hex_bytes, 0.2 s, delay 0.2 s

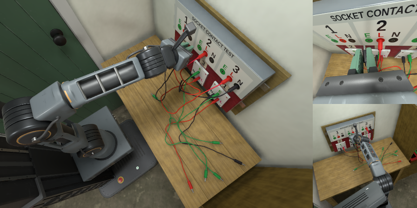R 77 445 377, 61 48 63, 70 5 -72, 12. Base. Camera 1541, -7 93 36, 100 7 0

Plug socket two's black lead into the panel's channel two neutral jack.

7938DA8A87797EA84EFFF800800800
